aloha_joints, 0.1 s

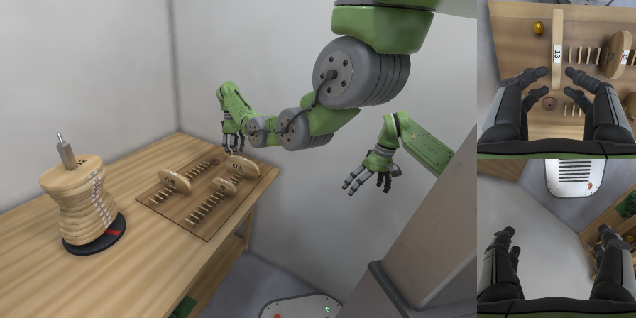R joints -17 -66 67 107 127 138 55, 261 -141 147, 0 0 -100, 0 100 0, 126, tips 18 -74 147, 18 74 147, -18 74 147, -18 -74 147. L joints 14 33 17 51 66 -146 6, 581 293 137, -14 -16 -98, -76 65 0, 25, tips 19 20 146, 18 -21 147, -18 -20 146, -18 21 146. Torso joints 748. Base. Camera -273 480 637, 82 -20 -53, -19 -98 8
[0.248, 0.580, 0.304, 0.899, 1.155, -2.550, 0.103, 0.20, 0.019, 0.020, 0.146, 0.018, -0.021, 0.147, -0.018, -0.020, 0.146, -0.018, 0.021, 0.146, -0.301, -1.151, 1.172, 1.864, 2.222, 2.413, 0.953, 1.00, 0.018, -0.074, 0.147, 0.018, 0.074, 0.147, -0.018, 0.074, 0.147, -0.018, -0.074, 0.147, 0.748, 0.000, 0.000, 0.000]

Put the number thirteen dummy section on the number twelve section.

[0.248, 0.581, 0.299, 0.899, 1.150, -2.544, 0.098, 0.19, 0.019, 0.020, 0.147, 0.018, -0.021, 0.147, -0.018, -0.020, 0.146, -0.018, 0.020, 0.146, -0.301, -1.151, 1.173, 1.864, 2.222, 2.413, 0.953, 1.00, 0.018, -0.074, 0.147, 0.018, 0.074, 0.147, -0.018, 0.074, 0.147, -0.018, -0.074, 0.147, 0.748, 0.000, 0.000, 0.000]
